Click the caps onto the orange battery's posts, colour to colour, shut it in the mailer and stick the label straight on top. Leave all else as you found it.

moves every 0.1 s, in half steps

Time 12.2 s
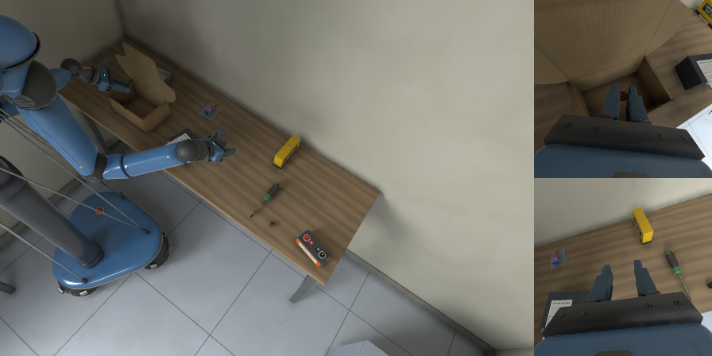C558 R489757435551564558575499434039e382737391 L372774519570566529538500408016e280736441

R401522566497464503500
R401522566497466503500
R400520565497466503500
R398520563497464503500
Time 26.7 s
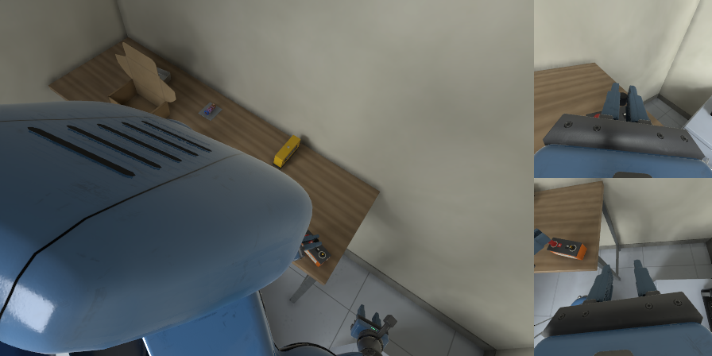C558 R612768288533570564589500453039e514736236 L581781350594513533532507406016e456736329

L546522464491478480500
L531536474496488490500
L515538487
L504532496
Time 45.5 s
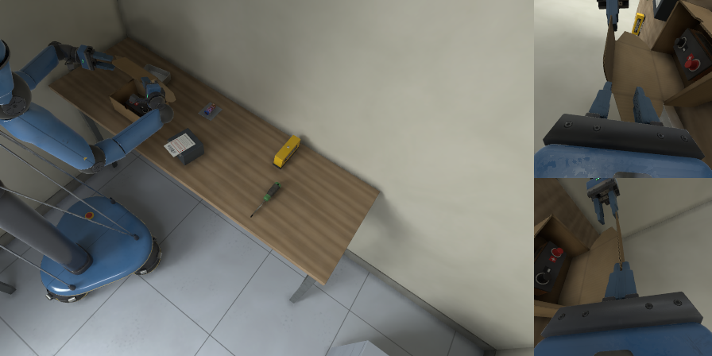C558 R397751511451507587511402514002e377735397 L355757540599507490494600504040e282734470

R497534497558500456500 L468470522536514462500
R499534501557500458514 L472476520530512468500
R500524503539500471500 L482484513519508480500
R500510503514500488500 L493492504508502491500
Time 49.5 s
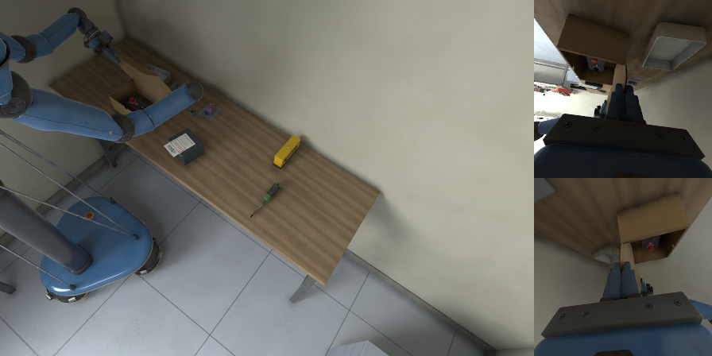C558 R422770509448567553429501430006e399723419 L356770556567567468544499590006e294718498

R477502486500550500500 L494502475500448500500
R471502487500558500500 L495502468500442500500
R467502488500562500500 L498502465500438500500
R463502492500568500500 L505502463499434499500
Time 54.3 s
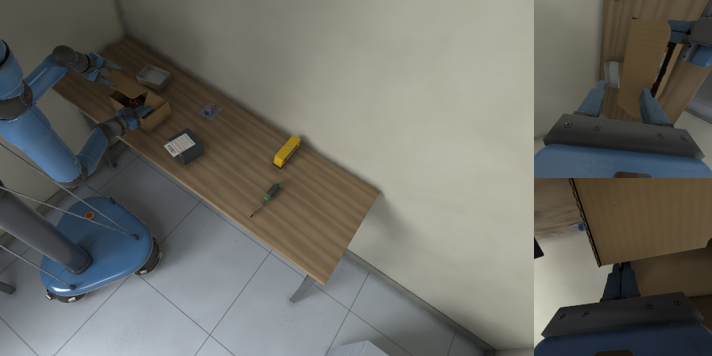C558 R397782501561512578422496562006e365737385 L369747510537577553455564438060e283737447

hold
L501502501500500500500
hold
L506512508496500502500
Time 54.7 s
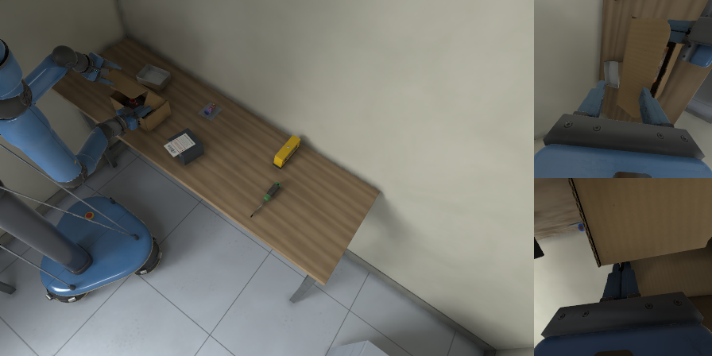C558 R397782501562512578422496562006e365737385 L369747510537577553455564438060e283737447

L513534521487500507500
L518552531482500513500
L519560529478502515500
L518558525479502513500
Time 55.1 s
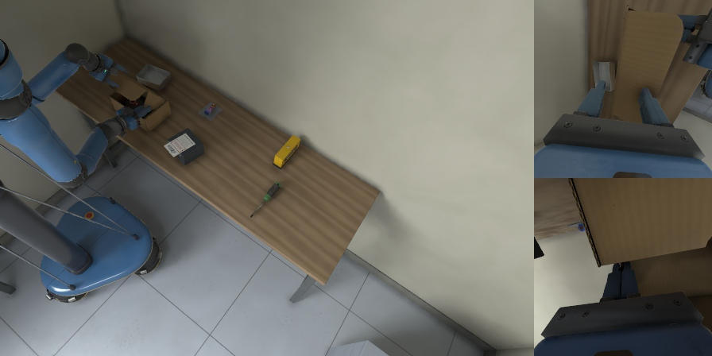C558 R397782501562512578422496562006e365737385 L372757515530585542450552430060e290736452

L516550521485500510500
R501502501500500500510 L512534514492500506490
R501502501500500500508 L504514507497500503500
L501504501
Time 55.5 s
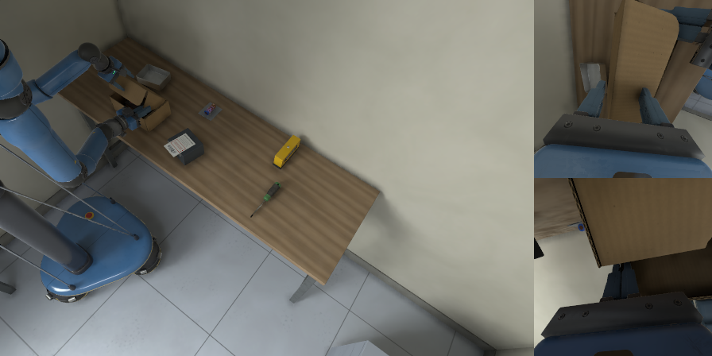C558 R397782501561512578422496562006e365737385 L374764518525590535448543427060e295735456

hold
hold
hold
R490496485 L500504500503500497500
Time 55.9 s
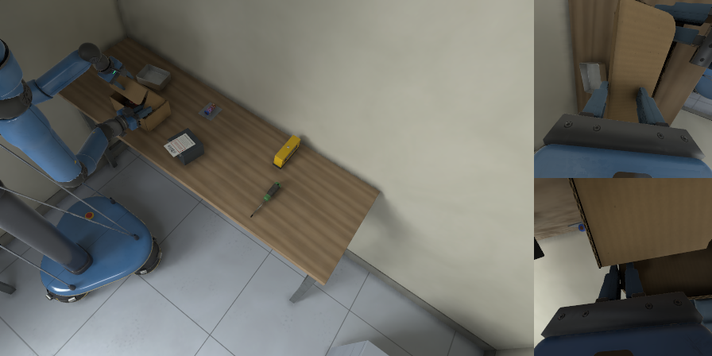C558 R397782501562512578422496562014e365737385 L374764518525590535447543427051e295735456

R472490457 L499508499506500494500
R466492431497500506514 L498514496511500491500
R475500416493498519500 L498520496519500485500
R495512418492496534500 L497526494526500481500
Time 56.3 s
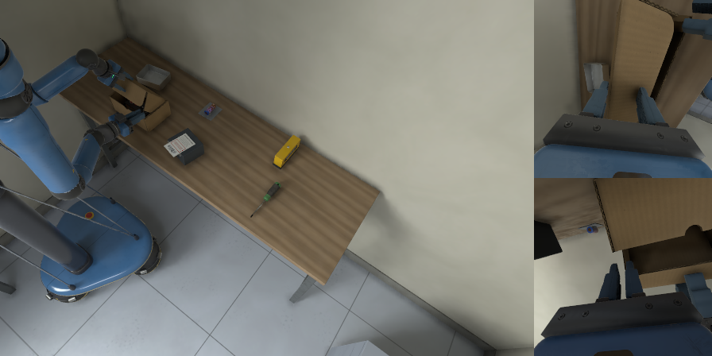C558 R391781488560519578422493562014e367737370 L374767518531585542451552431050e290736452

R515520432494496547500 L494530492532500478500
R526522447494498552500 L493534490532500478500
R525512468500502552500 L493532490528500480500
R522502485507508551500 L493528493522500483500
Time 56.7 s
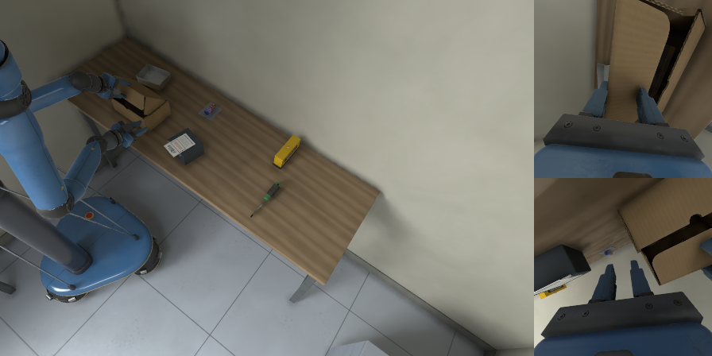C558 R396785475547542578429466562028e364733355 L372773515542568560461573444051e277738444

R522498494511512549500 L493526493521502484500
R523494497514512549500 L493526493519502485500
R523490499517514552500 L493526493519500485500
R521490501518514551500 L494522492515500490500
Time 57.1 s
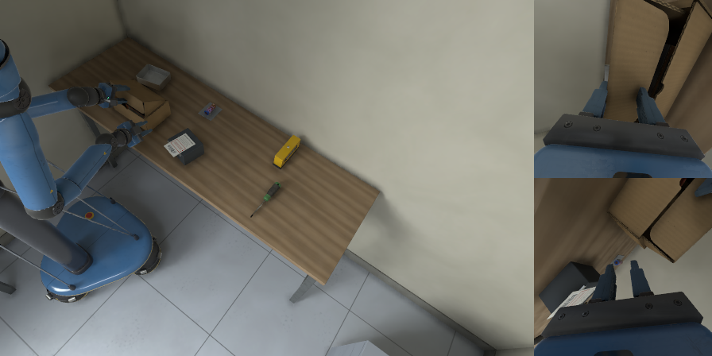C558 R401783474537550578454437562028e357733354 L371778514549553569469585456051e270737441

R521488501521514548500 L491520486499500501500
R521488501524514548500 L488518483483500512500
R521486501525514549500 L487518482478502517500
R520486500527512547500 L488524483478502517500
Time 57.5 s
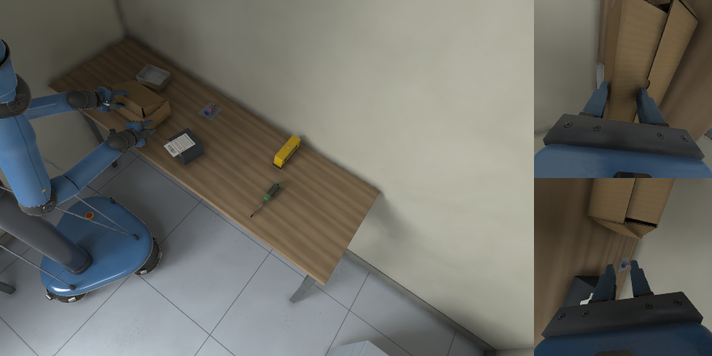C558 R406781474527548583487416553028e352733358 L368783510546562564464579450051e269737441

R520486500528510543500 L488530483476500516500
R518488498528510538500 L490538485481500515500
R516488498526508533500 L493544487489500509500
R511490500517506522500 L496544493494500503500
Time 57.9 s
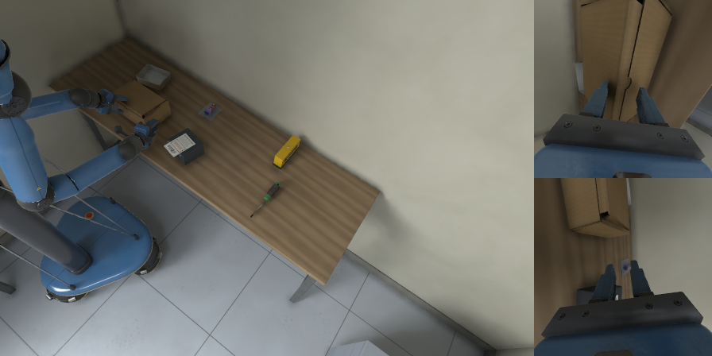C558 R410778474521538590517408535028e349734362 L366791507539574555457568440051e271737442

R506494500509502508500 L499538499
L500524500
L499512499
L497498497
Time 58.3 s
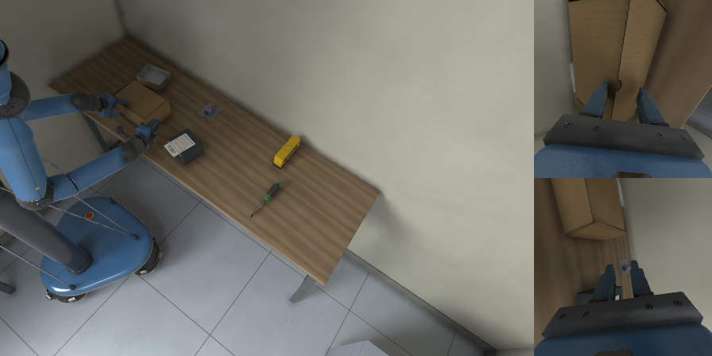C558 R411777474520535592521407531028e348734363 L366795507540573555458568440052e272737442

L493476493
L491458486
L487452479
L481454474
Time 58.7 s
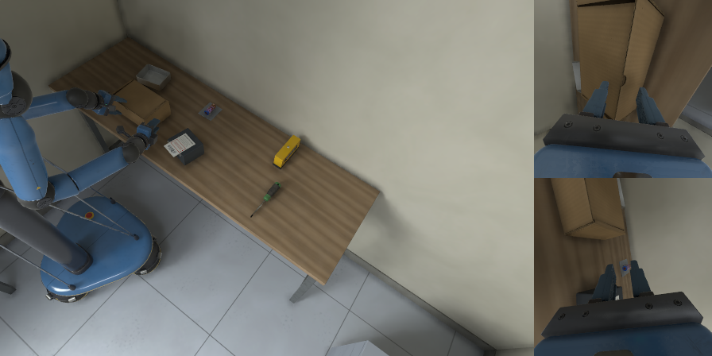C558 R411777474520535591521407531028e348734363 L364788504539574554457567439050e268737440

L481456474
L487468482
L494486494
hold
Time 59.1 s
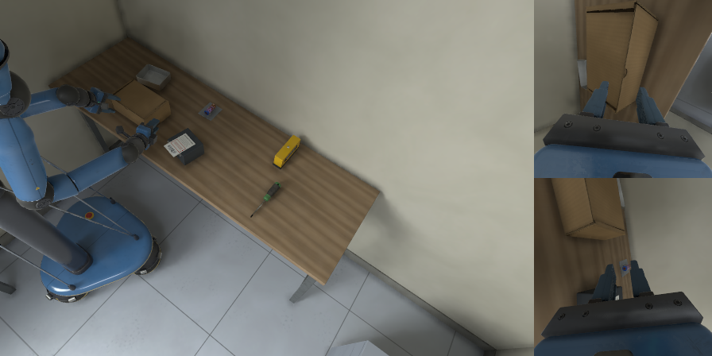C558 R411777474520535591521407531028e348734362 L361781500539574554457567439050e264736439

hold
hold
hold
hold
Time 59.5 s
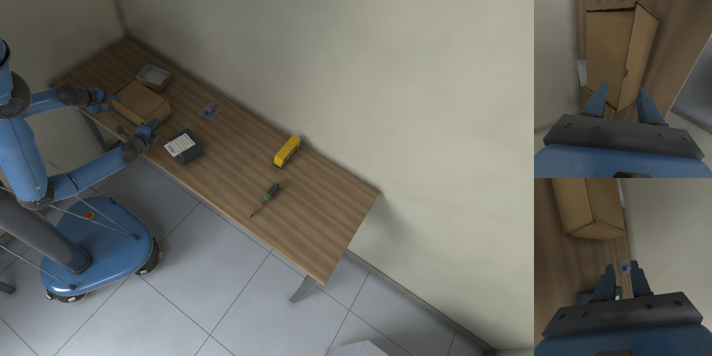C558 R411777474520535591521407531028e348734362 L361781501539574554457567439050e264736439

R496500499
hold
hold
hold
B499500494
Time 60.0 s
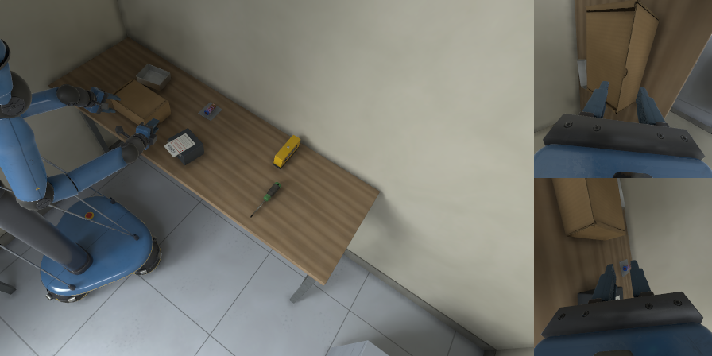C558 R410777474520535591521407531028e348734362 L361781501539574554457567439050e264736439

B497502480
B494505462
B492507448
B491507442
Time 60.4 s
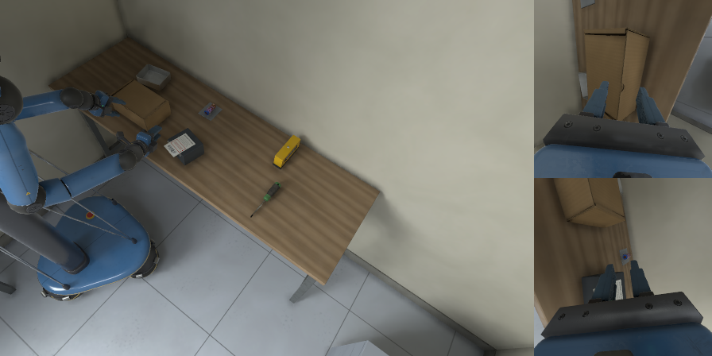C558 R415778462530535589524407529028e342734358 L369781494545574550451567444050e266736443

B491506446
B493505457
B496503473
hold
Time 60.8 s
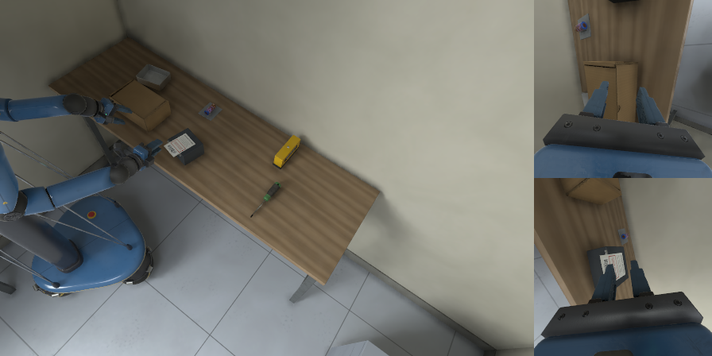C558 R419777446541535584527407525028e332734352 L377781484551574544444567451050e269736447

hold
hold
hold
hold
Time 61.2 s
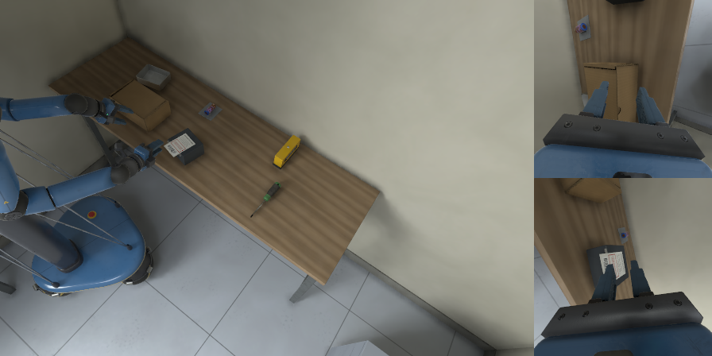C558 R419778447541535584527407525028e333734353 L378781484551574543444567451050e269736447

R501516501506500494500
R506538506510500490500
R509550505512500487500
R511552505512500487500
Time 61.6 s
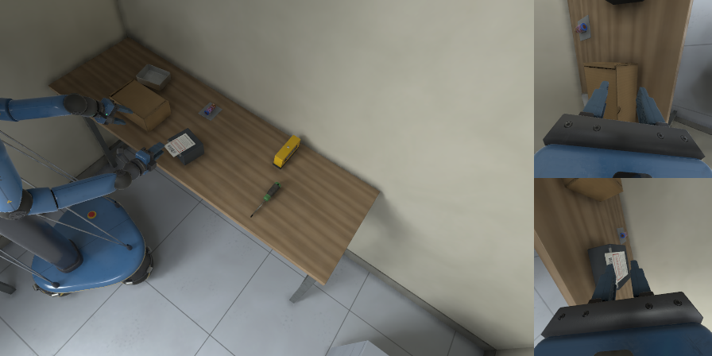C558 R420784447543527586521404519028e336735355 L378781484551574543444567451050e269736447

R513550507512500484500
R520538514512500484500
R526526519511502488500
R525512521508502491500
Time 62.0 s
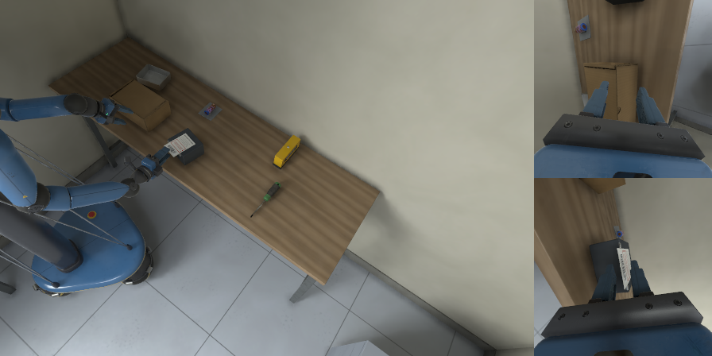C558 R424793450546514588511401510028e345737362 L378781484551574543444567451050e269736447

R519504515503500494472
R510500507
R503498503
hold
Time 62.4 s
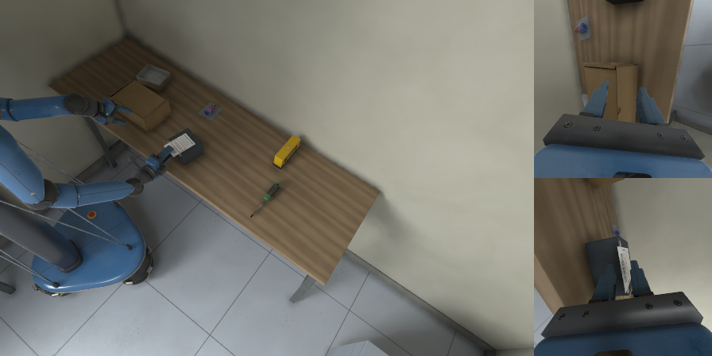C558 R427794452546512588509401509026e349737364 L378781484551574543444567451050e269736447

hold
hold
R499504499500500500500
hold
